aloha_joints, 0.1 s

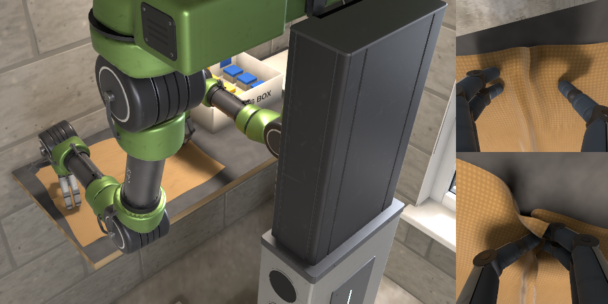R joints -1 9 86 12 -57 160, 585 -190 16, -1 -1 -100, -95 -31 1, 0, tips 0 2 138, 12 12 145, -12 12 145. L joints -4 10 85 11 -56 163, 590 172 17, -1 0 -100, 95 -31 -1, 73, tips 0 44 146, 12 -49 146, -12 -45 147. Torso joints 694. Base. Camera -478 590 1025, 57 -53 -63, -67 -74 1
[-0.062, 0.168, 1.478, 0.190, -0.977, 2.842, 0.58, 0.000, 0.044, 0.146, 0.012, -0.049, 0.146, -0.012, -0.045, 0.147, -0.026, 0.150, 1.499, 0.212, -0.987, 2.796, 0.00, 0.000, 0.002, 0.138, 0.012, 0.012, 0.145, -0.012, 0.012, 0.145, 0.694, 0.000, 0.000, 0.000]

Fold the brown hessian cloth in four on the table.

[-0.063, 0.168, 1.469, 0.190, -0.972, 2.842, 0.54, 0.000, 0.037, 0.145, 0.012, -0.042, 0.147, -0.012, -0.038, 0.146, -0.026, 0.151, 1.491, 0.212, -0.984, 2.795, 0.00, 0.000, 0.017, 0.129, 0.012, -0.008, 0.135, -0.012, -0.008, 0.135, 0.694, 0.000, 0.000, 0.000]
